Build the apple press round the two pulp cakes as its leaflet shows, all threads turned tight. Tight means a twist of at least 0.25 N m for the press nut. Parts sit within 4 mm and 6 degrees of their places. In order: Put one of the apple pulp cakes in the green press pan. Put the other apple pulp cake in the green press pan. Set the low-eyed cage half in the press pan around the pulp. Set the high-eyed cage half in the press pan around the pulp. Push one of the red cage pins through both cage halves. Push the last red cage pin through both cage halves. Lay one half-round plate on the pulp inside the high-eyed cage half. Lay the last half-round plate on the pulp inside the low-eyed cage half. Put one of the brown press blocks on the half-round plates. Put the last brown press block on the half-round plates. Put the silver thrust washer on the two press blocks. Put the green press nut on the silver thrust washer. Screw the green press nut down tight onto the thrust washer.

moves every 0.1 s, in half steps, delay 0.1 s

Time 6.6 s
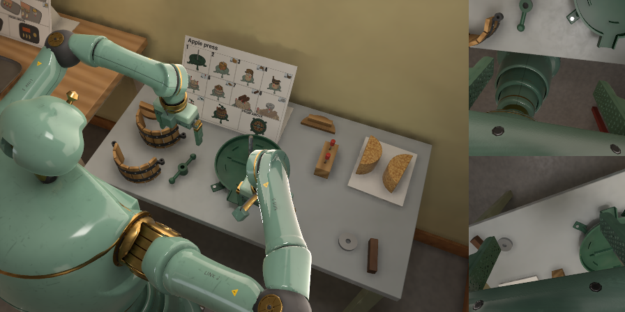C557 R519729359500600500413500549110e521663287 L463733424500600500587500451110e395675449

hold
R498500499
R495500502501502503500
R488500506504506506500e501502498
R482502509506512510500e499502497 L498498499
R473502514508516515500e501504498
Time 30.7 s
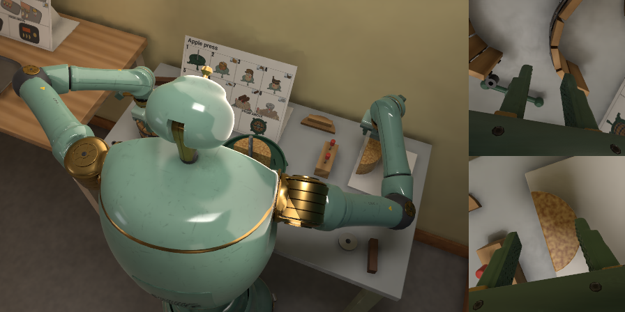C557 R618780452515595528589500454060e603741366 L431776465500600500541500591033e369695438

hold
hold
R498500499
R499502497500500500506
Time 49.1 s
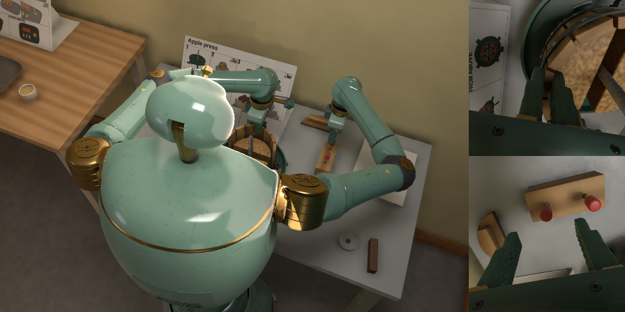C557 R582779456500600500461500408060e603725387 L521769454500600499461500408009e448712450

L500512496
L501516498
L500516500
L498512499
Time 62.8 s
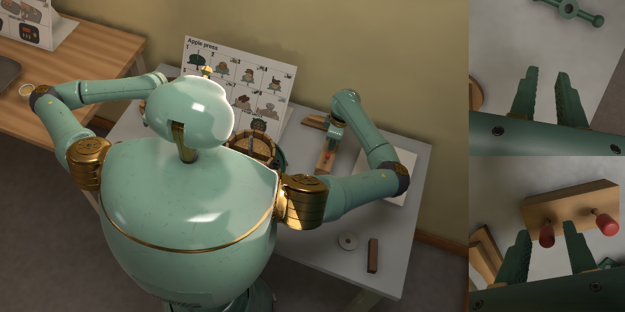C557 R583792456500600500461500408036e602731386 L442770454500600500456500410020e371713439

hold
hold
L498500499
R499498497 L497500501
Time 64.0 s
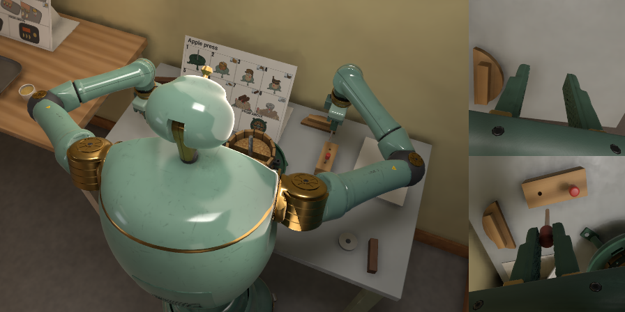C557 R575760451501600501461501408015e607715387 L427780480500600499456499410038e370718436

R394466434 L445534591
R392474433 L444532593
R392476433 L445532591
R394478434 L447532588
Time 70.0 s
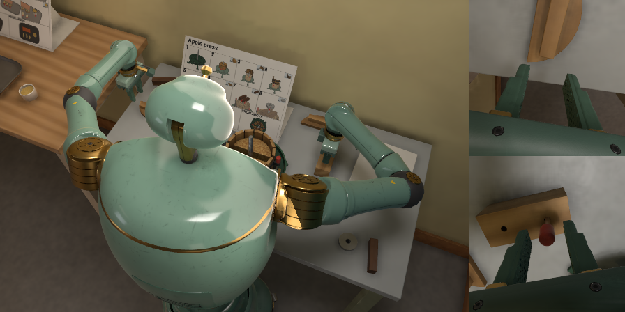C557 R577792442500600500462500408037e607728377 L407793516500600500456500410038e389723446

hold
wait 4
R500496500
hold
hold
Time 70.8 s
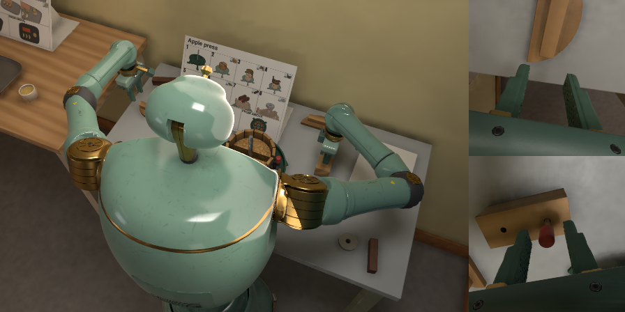C557 R577791442500600500461500408037e607728377 L407793516500600500456500410038e389723446

hold
R499500497500500500464
hold
hold
hold
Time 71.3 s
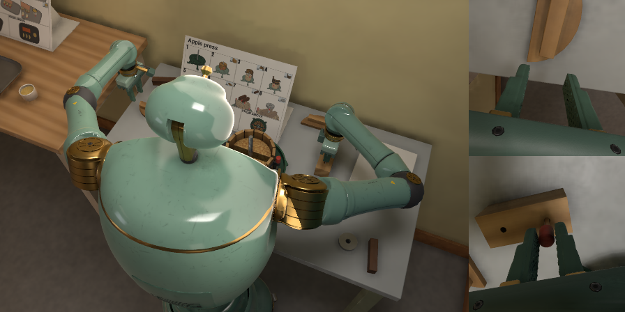C557 R577792442500600500461500408015e607728377 L407793516500600500456500410038e389723446

R500482500
R500452500
R501420498
R499396497
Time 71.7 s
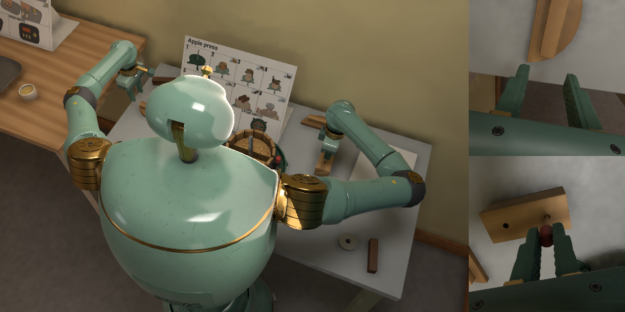C557 R577785442500600500461500408015e609723377 L407793516500600500456500410038e389723446

R480392499
R444408502
R414424503
R401434504
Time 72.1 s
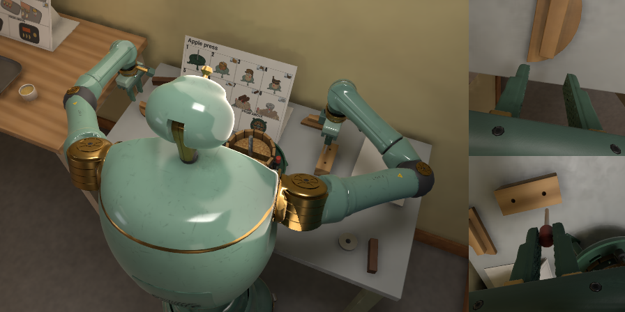C557 R569763442500600501461501408015e608715384 L407793516500600500456500410038e389723446

R394440503
R390446503
R387450504e450470581
R386456503e442470581
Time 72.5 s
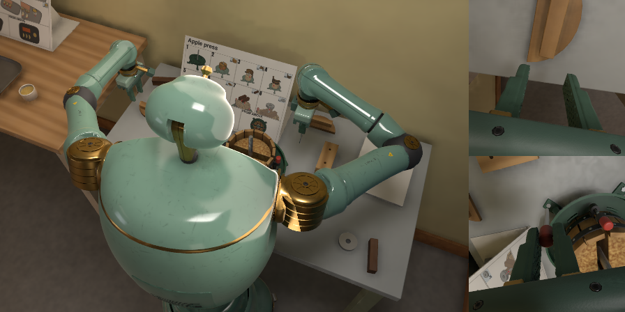C557 R546751444501600500462500408015e600708401 L407793516500600500456500410038e389723446

R384464502e432470578
R383472504e425470573
R381480503e416476569
R381488503e408484562
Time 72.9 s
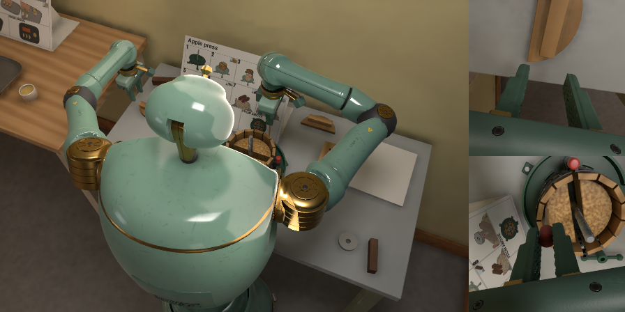C557 R521744445501600500462500408015e583701418 L407793516500600500456500410038e389723446

R380498505e403492555
R382508506e401500546
R402520502e416512533
R436528500e443524517
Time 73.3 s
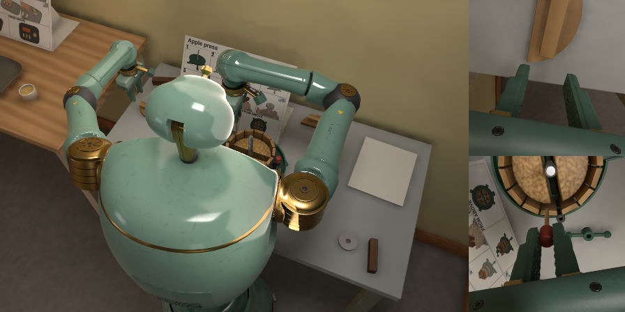C557 R495744446501600499462500408015e562700428 L407793516500600500456500410038e389723446

R467526500
R488514501
hold
hold
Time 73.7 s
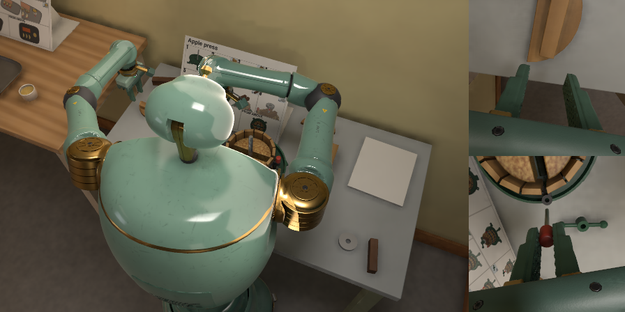C557 R489748446500600500462500408015e558704429 L407793516500600500456500410038e389723446

hold
R504510495499502497500
R509520491497502496500
R507524495499500497500
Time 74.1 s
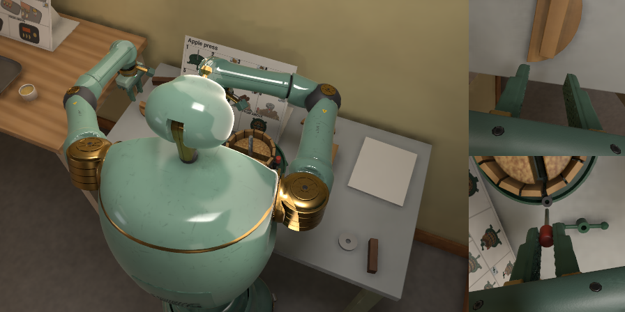C557 R490751445501600499461499408015e559705429 L407793516500600500456500410038e389723446

R503526499
R501530498
R501534498
R500536500
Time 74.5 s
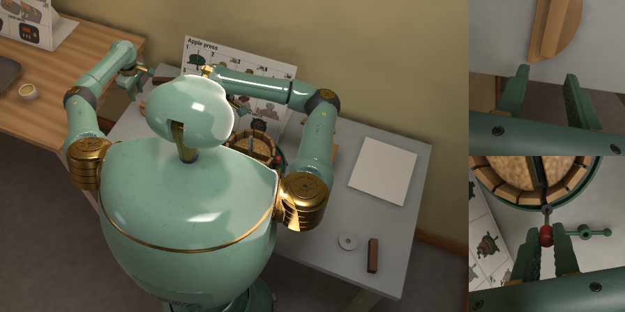C557 R490758445502600499461500408015e559710429 L407793516500600500456500410038e389723446

R500538500e498538495
R499538497
R501538498
R500536500
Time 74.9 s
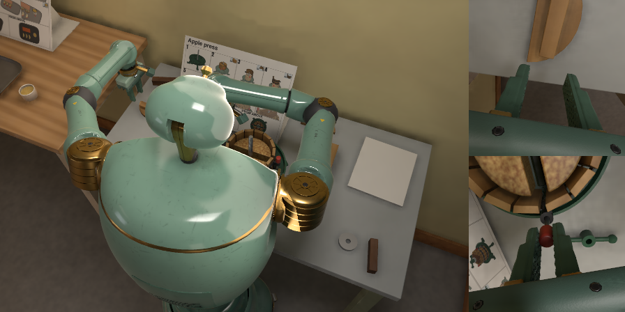C557 R490766445502600499461500408015e559717427 L407793516500600500456500410038e389724446

R501534498
R501528498
R501520498
R500510500
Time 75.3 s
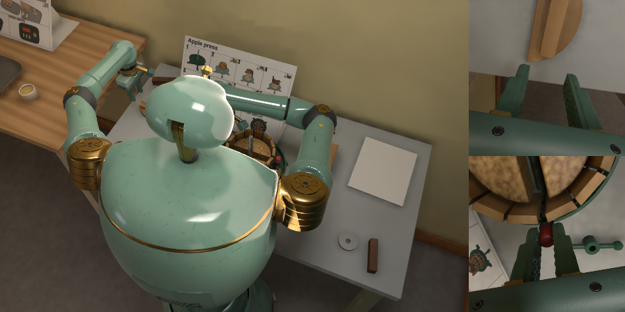C557 R490773445502600499461500408015e558722426 L407793516500600500456500410038e389723446

hold
hold
hold
R501500498500500500516
hold
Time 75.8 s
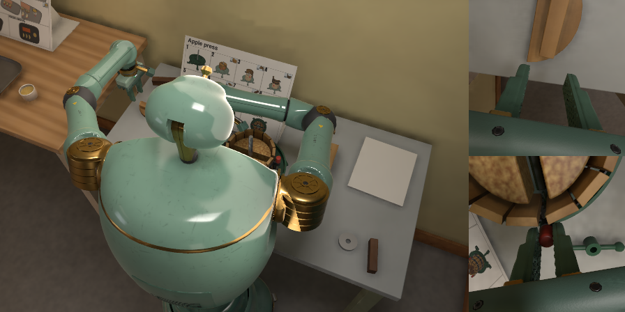C557 R490773445502600499461500408023e558722426 L407793516500600500456500410038e389724446

hold
hold
R500482500 L509508495
R498452499 L524522492
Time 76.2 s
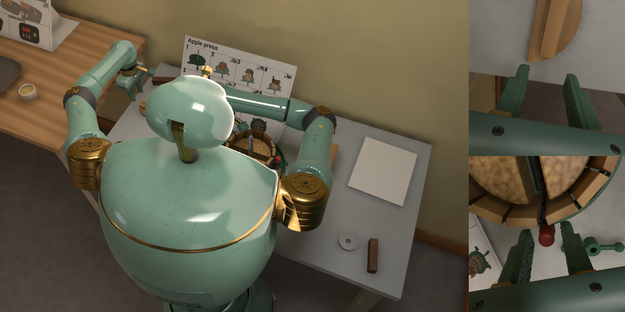C557 R490772445502600499461500408031e559721426 L407794515500600500456500410038e389724446

R504424500e505446513 L532538489
R515404505e513430511 L532550489
R543422516501500498500e533442500 L522552491
R579470533504500497500e560484482 L509542495500500500500
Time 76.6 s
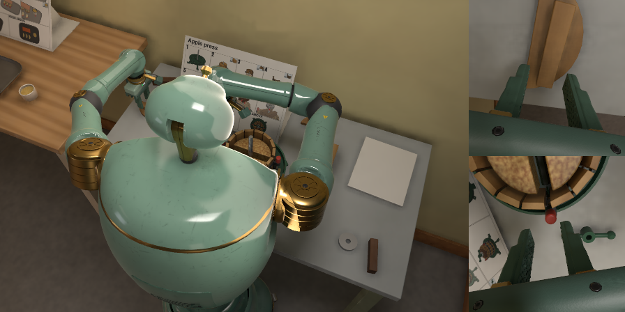C557 R495755447502600500461501408031e562708428 L414804513500600500456500410038e394729446

R601512544505500498500 L503528499
R608532547505498498500
R605540546505498498500
R603542545507500499500
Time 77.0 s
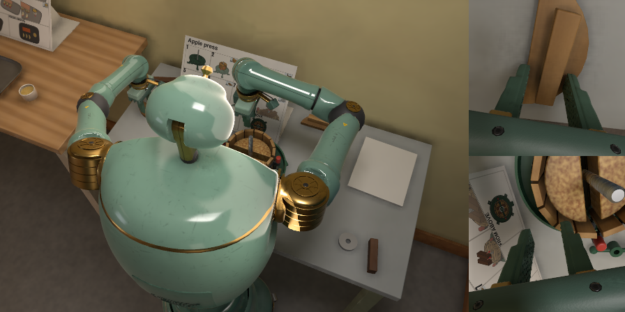C557 R517760457503600504462504408031e578715420 L414807513500600500456500410038e396730446

R603544545508500497500e547548454
R605546546506500496500e537546456
R605546546506500496500e531540459
R603544545508500497500 L499500497
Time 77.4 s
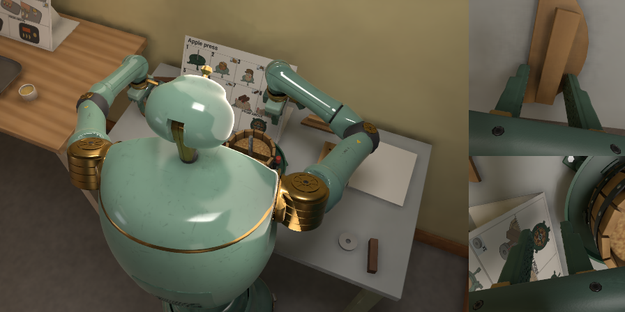C557 R540770467504600508462509408031e586724410 L414807513500600500456500410038e396730446

R603544545508500497500
R605544546508500497500
R604544547508500497500
R604544547508500497500
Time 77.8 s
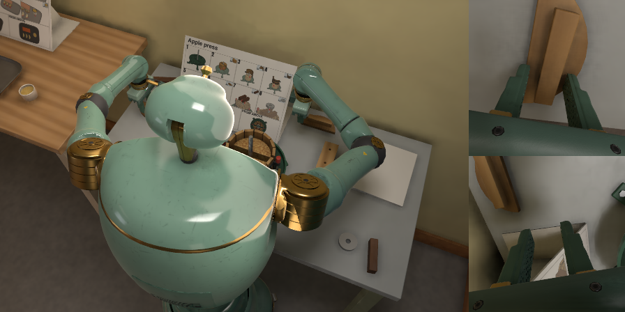C557 R563780477506599512462513408031e589729404 L414807513500600500456500410038e396730446

R602542546508500497500
R600542546510500498500
R587536540508500497500
R566528529506500496500
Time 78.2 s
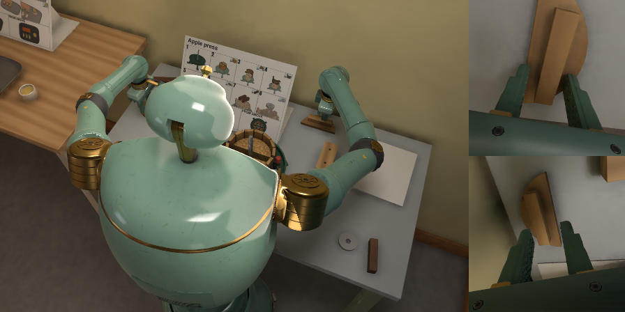C557 R584790486507598516462518409031e588731405 L414807513500600500456500410038e396730446

R540516519
hold
hold
hold
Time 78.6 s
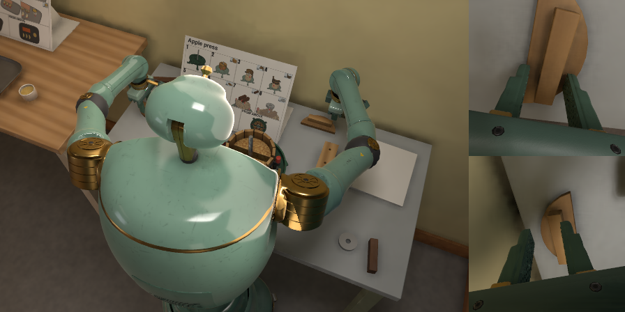C557 R590792488507598518463519409031e586730406 L414807513500600500456500410038e396730446

R500500500
L500500500500500500462
hold
hold
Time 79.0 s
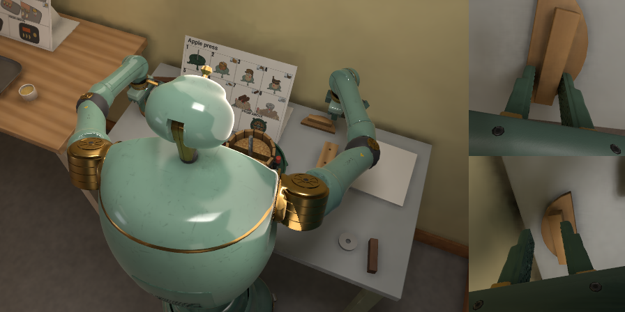C557 R590792488508598518463520409031e586731406 L414807513500600500456500410019e396730446

hold
L502480496
L503448493
L508430473
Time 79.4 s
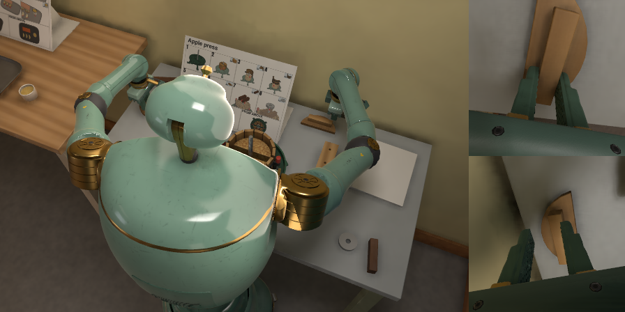C557 R590792488508598518463520409031e586731406 L414802512500600500456500410019e392728446

L519432436
L530442406498498499500
L535448390498498499500
L537454385
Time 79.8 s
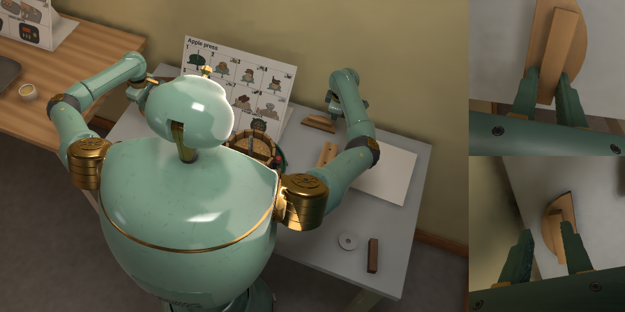C557 R590792488508598518463520409031e586731406 L420789494500600502457501410019e375723438

L538456383
L539458381496498500500
L541458382
L549456388498498499500
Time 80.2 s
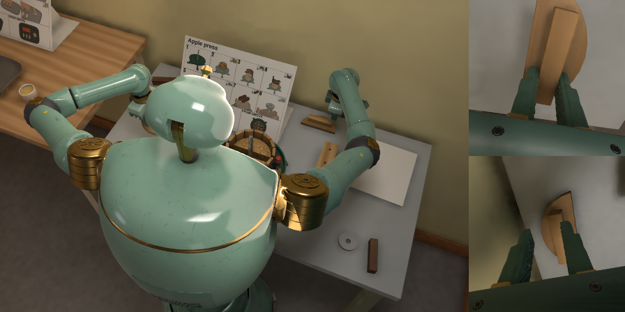C557 R590792488508598518463520409031e586731406 L428780469500600501458501409019e365718432

L562454394
L573454404
L588454418498498499500
L602454431
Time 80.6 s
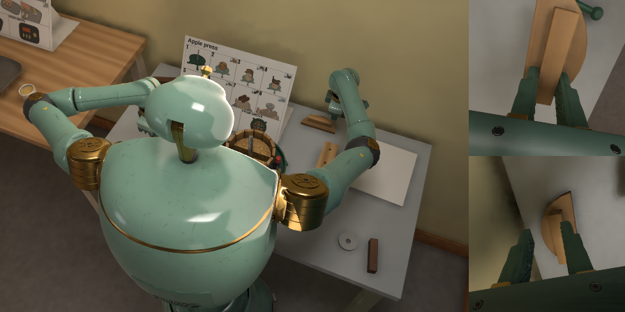C557 R590792488508598518463520409031e586731406 L443770448500600501459501409019e371716437

L611454444
L616454458498498499500
L620456467
L623458470
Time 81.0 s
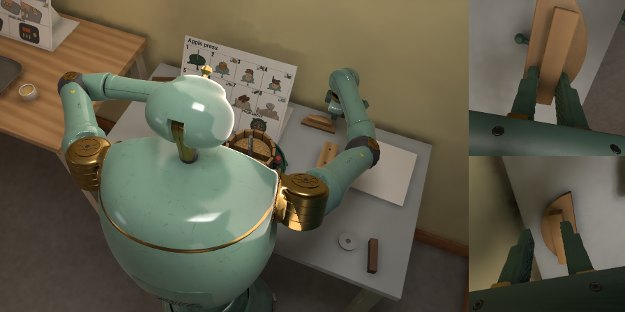C557 R590792488508598518463520409031e586731406 L467761438500600500460500408019e396710452

L625458471
L623466470501498498500
L623484470
L608506474e610510493
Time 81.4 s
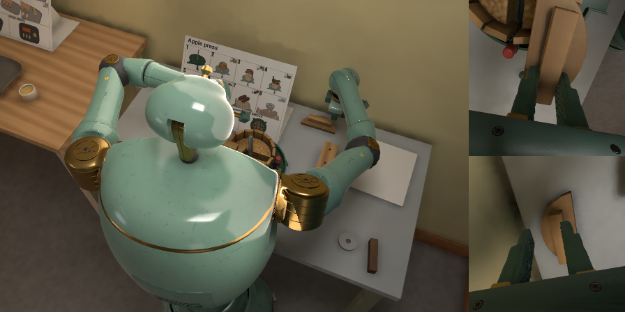C557 R590792488508598518463520409031e586731406 L493755431499600500461500408019e426702457

L570530483
L534538490
L511522496
hold
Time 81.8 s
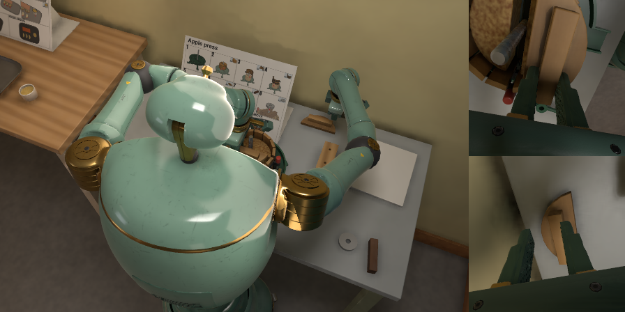C557 R590792488508598518463520409031e586731406 L503761429500600500461500408019e436708455

L501500498
hold
hold
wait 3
L503500508500498500500
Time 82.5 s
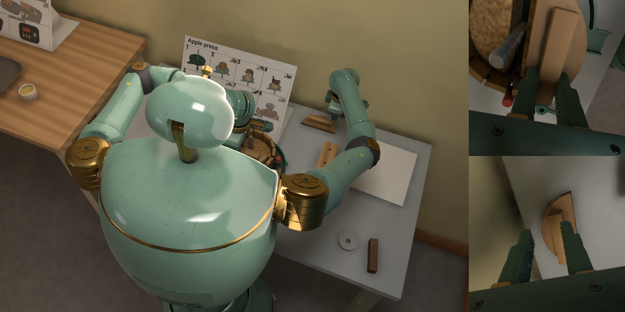C557 R590792488508598518463520409031e586731406 L503761429500600500461500408019e436708455

L506504516497498501500
L505510513
L502514505
L498522499
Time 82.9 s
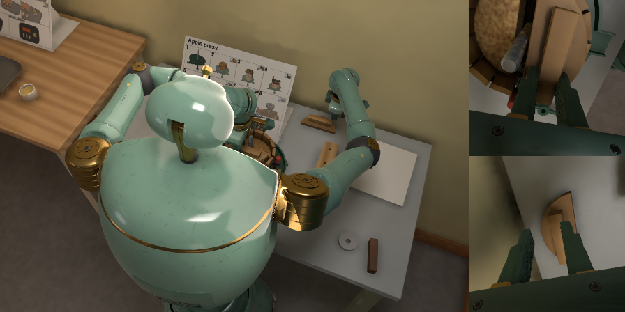C557 R590792488508598518463520409031e586731406 L504763431499600499462499408019e436710454

L499528497
L499530497
L499528497
L500524500
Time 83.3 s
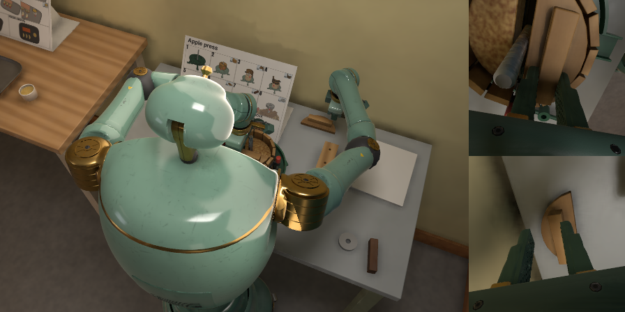C557 R590792488508598518463520409031e586731406 L504769431500600499462499408019e435715454

L500518500
L499508497
hold
hold
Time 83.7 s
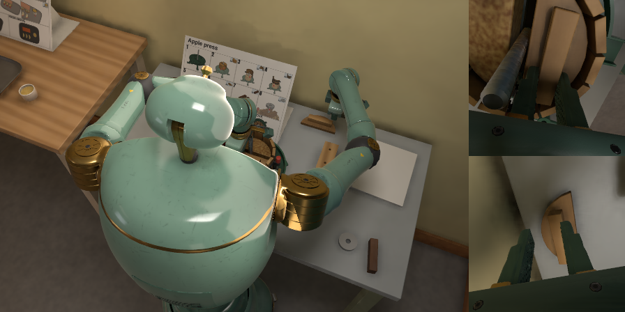C557 R590792488508598518463520409031e586731406 L504772431500600499462499408019e435716453

hold
R498498499500498500508 L500500500500500500510
L500500500500500500509
R501498498
hold
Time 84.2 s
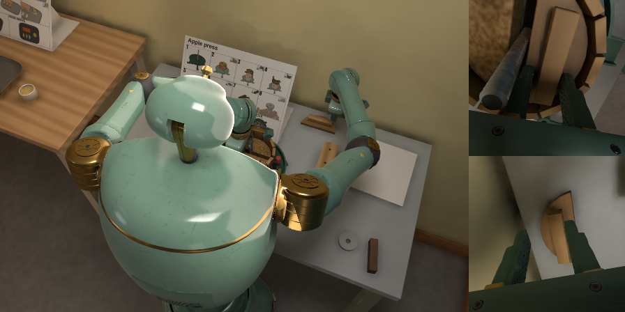C557 R589792488507598518463520409039e587731406 L504772431500600499462499408028e435716453

R492510503 L500482500
R478528509502502501500 L500454500e502472505
R472544513 L496426500500498500500e500448509
R472556511500502500500 L490404502e492426512
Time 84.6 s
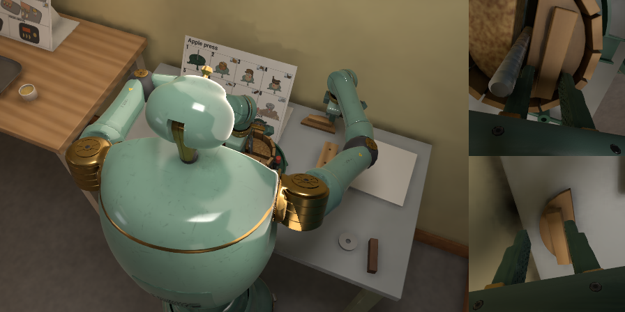C557 R587796490507598519463520409039e583733408 L504766431500600499462499408028e435710454

R479556508 L465416512500496500500e465432512
R490544502 L426452525500490500500e423462512
R498528499 L397488535500484500500e393490506
L389510538500484500500e382508497
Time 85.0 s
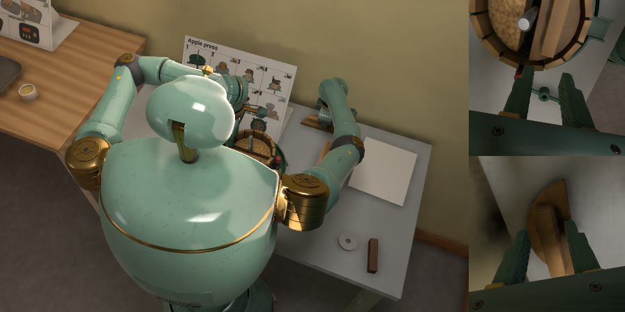C557 R583807491507598518462519410039e577735411 L493752435500600500467500406028e420701457

L390522536499484502500e382518488
L391528534499484502500e382522477
L390530536501484503500e386522465
L390532536501484503500
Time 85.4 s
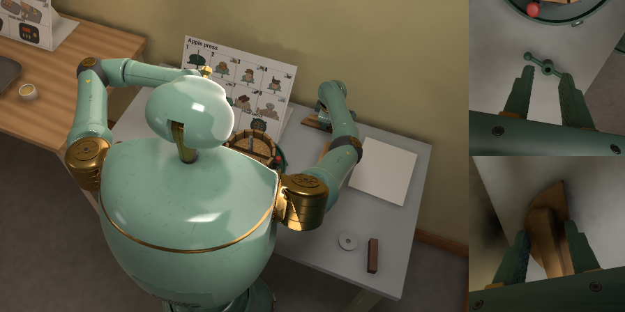C557 R583808491507598518462520410039e577735411 L470756444501600500479500402028e394706452

L393536533499484502500
L398542533499484502500
R500500500 L416544527501488503500
L444542515501492503500
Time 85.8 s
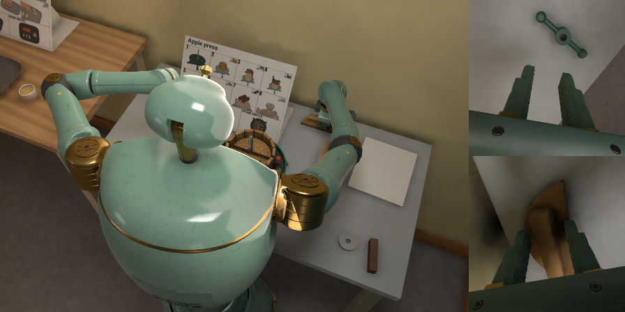C557 R583808491507598518462520410039e576735411 L448765452501600500491500400028e374710441

L470532508
hold
hold
hold
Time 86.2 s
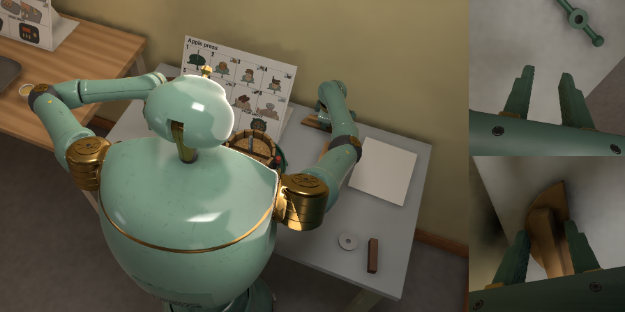C557 R583808491507598518462520410039e576735411 L442770454500600500493500400028e371712438

hold
R500498500500500500462
hold
hold
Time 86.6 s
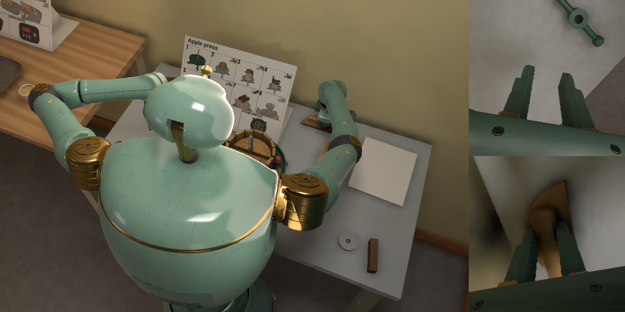C557 R583807491507598518462520410021e576735411 L442770454500600500493500400028e371712439

hold
R501498498
R499470497
R496436494
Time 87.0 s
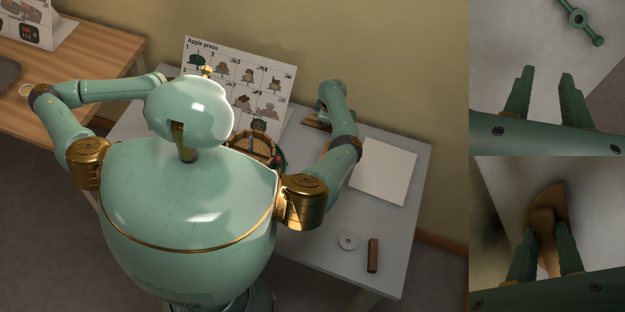C557 R583805491507598518462520410020e578735410 L442770454500600500493500400028e371712439

R488406479
R479390461497500501500
R469394441494500504500
R458408425491500505500
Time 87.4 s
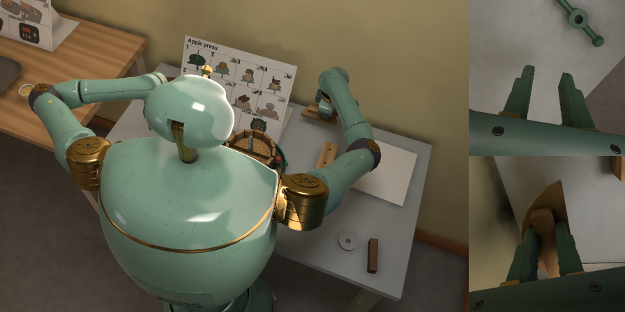C557 R579783483507598518462519409019e590730403 L442770454500600500493500400028e371712439

R449426411491500505500e551468462
R440440403491500505500
R430446405489500504500
R420446413489500504500
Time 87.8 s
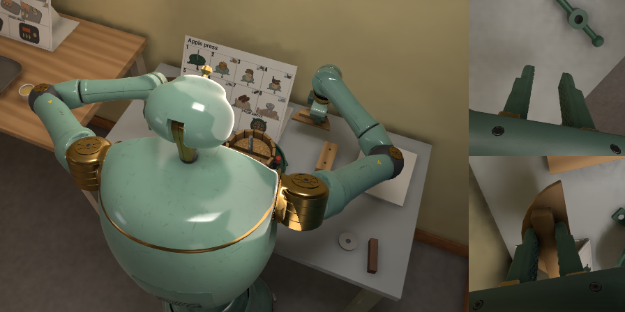C557 R566769464505599513462514409019e600724395 L442770454500600500493500400028e371712439

R409448426488500506500
R400448436488500506500
R393448451489500504500
R385452463489500504500
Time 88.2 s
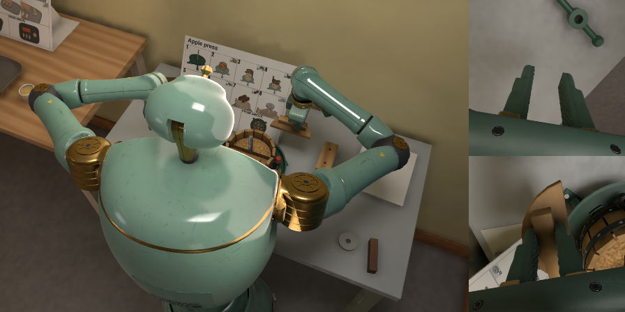C557 R545758450502600506461507408019e598715401 L442770454500600500493500400028e371712439

R381470470489500504500
R387492473492500503500
R423520481e453516538
R461536488498500504500
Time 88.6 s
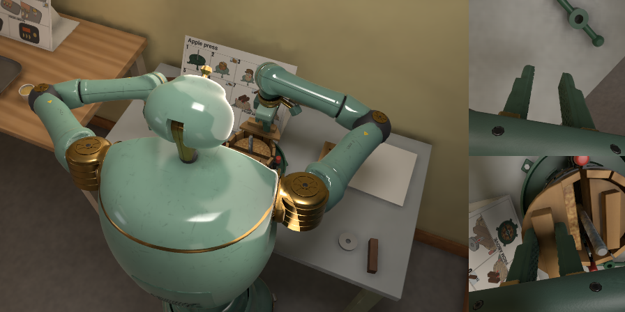C557 R523756445501600501461501408019e587712414 L442770454500600500493500400028e371712439

R486528493
hold
R498500499500500500500
hold
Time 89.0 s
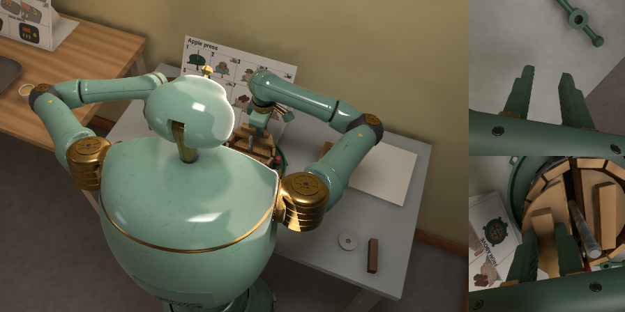C557 R521760445500600500461500408019e586715414 L442770454500600500493500400028e371712439

hold
R497504492500498500500
R493508486
R494516488498498499500
